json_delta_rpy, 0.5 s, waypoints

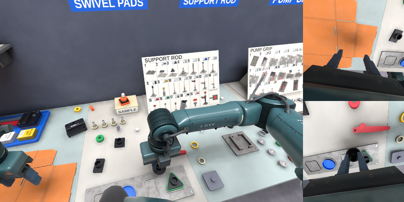R 313 -95 73, 0 -1 -100, 3 -100 1, 24. L 342 301 111, 0 1 -100, -18 -98 -1, 64. Base. Camera 112 -20 536, 74 -18 -65, -23 -97 0

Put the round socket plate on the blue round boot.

{"right": {"position": {"x": -13.0, "y": 109.9, "z": -9.0}, "rotation": {"roll": 0.0, "pitch": 0.0, "yaw": 12.7}, "grip": 0.12}, "left": {"position": {"x": -0.1, "y": 0.1, "z": -0.3}, "rotation": {"roll": 0.0, "pitch": -0.7, "yaw": -0.1}}, "base": {"forward": 0.2, "left": 0.5, "turn_left": 0.0}}
